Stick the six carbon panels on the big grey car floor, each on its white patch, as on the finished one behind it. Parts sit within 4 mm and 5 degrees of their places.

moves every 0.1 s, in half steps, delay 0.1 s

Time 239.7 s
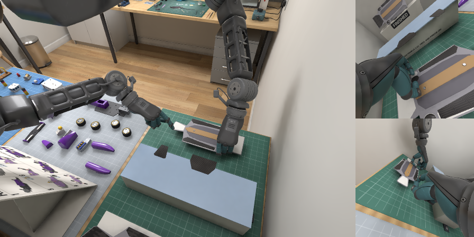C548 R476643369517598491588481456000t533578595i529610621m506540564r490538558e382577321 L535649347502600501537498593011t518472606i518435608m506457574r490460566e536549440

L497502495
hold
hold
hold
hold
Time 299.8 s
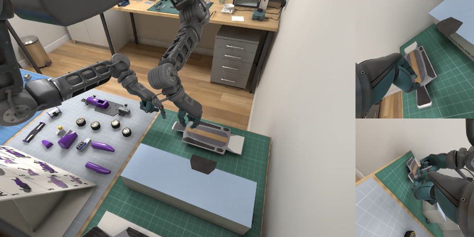C548 R466640381501589454593483467000t533578595i529610621m506540564r490538558e388582340 L505640367491599506403490522005t515468624i515438625m506456574r490460566e514573456

Lt500501501i500498501
Lt500510502i499488502
Lt500525502i499477502
Lt501534500i499465499
Lt501534497i500469497
Li501480496
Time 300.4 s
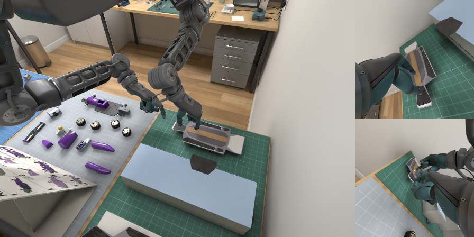C548 R467640381501589454593483467000t533578595i529610621m506540564r490538558e388582340 L505640367491599506403490522038t515489627i514416628m506456574r490460566e514573456

Lt500512497i501491497
hold
hold
hold
L498500501500510500500t500486501i500509500e511492502
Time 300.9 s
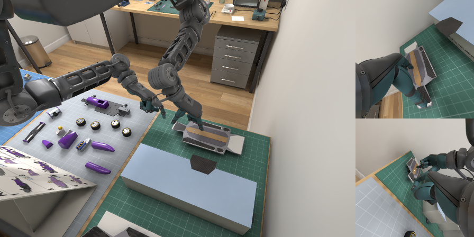C548 R467640381501589454593483467000t533578595i529610621m506540564r490538558e388582340 L505640367491599506403490522070t515512623i515399625m506456574r490460566e514573456

L498500501500520500500t500484500i500511500e518486509
L499500503499528498500t500485499
L498500501497532499500t500490493i500510489
L497500502497534499500t500488486i500512482
L498500501497536499500t501490485i501511484
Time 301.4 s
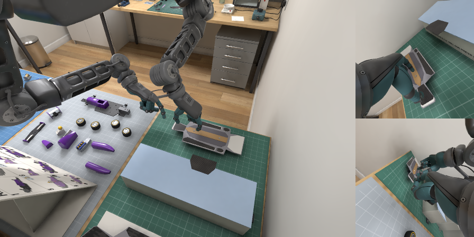C548 R466640381501589454593483467000t533578595i529610621m506540564r490538558e388582340 L505640368493600506410491543042t516493620i515416620m506456574r490460566e518570459

L497502502498536501500t501489488i501509491e524478517
L498500501498534501500t501489495i501510498
L498500501497534499500t501491498i501505500
L497500502497534499500t500497500i501505500
L498500504498534501500
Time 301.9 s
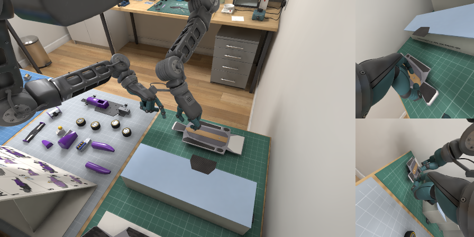C548 R467640381501589454593483467000t533578595i529610621m506540564r490538558e388582340 L504641368496600506429493570018t517476607i517429608m506456574r490460566e524565463

L498500501498534501500i500502500e524472510
L498500501497534499500t500499500
L498500501496534501500t500500499i500502499
L499502503498534501500t500497499i500504499m500500497r500500498
L499500503498534501500t500499500i500501500m499500500r500501500
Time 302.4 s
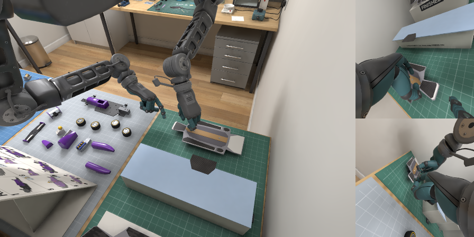C548 R466640381501589454593483467000t533578595i529610621m506540564r490538558e388581340 L504641369497600504455495589017t517476606i517432607m506456574r490460566e529559467

L498500501497534499500t500497499i500502499m500500499r500500499
L498502504497534499500t501499500i500498500m500500502r500500501e524470496
L499502503498536501500
L498500501498536501500t500501501m500500501
L496502501498534501500i500499501
